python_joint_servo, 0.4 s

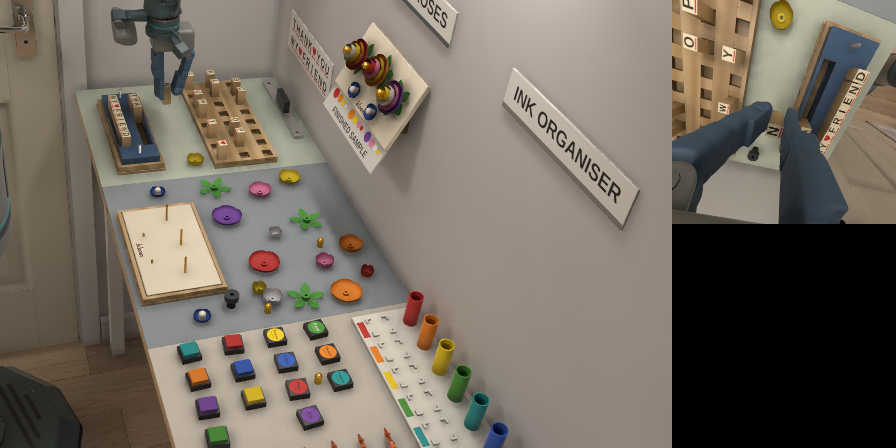R joints -5 39 112 0 28 -70, 533 41 953, 0 0 -100, -96 28 0, 17. Torso joints 301. Base. Camera -222 -1349 1886, 54 57 -62, 79 -60 13
arm.servo_j([-0.080, 0.689, 1.962, 0.005, 0.483, -1.214])
arm.gripper.move(0.017)
torso.move(0.301)
base.move(0.000, 0.000, 0.000)

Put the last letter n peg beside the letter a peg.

arm.servo_j([-0.117, 0.669, 2.111, 0.014, 0.372, -1.193])
arm.gripper.move(0.000)
